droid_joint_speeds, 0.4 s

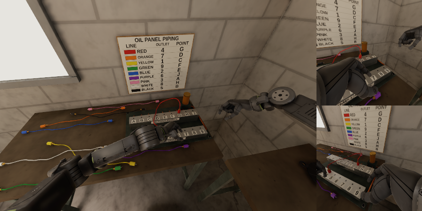R joints 70 76 -73 93 121 -55 3, 508 -308 175, -24 57 -79, 96 28 -8, 17, tips 13 19 104, 13 60 105, 5 36 62, -8 34 56, -18 33 50. L joints 40 22 -63 120 21 -64 90, 439 -105 119, -4 -71 -70, -100 7 -1, 17, tips 12 -18 104, 13 -60 106, 5 -37 63, -8 -34 55, -18 -33 50. Torso joints 745. Base. Head 0 42. Camera 138 -2 572, 74 0 -67, 0 -100 0

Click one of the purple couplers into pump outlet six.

[0.00, -0.01, 0.00, -0.01, 0.00, 0.00, 0.00, 0.79, 0.000, 0.000, 0.000, 0.000, 0.000, 0.000, 0.000, 0.000, 0.000, 0.000, 0.000, 0.000, 0.000, 0.000, 0.000, -0.42, -0.08, -0.16, -0.08, -0.99, 0.01, 0.34, 0.78, 0.000, 0.000, 0.000, 0.000, 0.000, 0.000, 0.000, 0.000, 0.000, 0.000, 0.000, 0.000, 0.000, 0.000, 0.000, 0.000, 0.000, 0.000, 0.000, 0.00, 0.00]
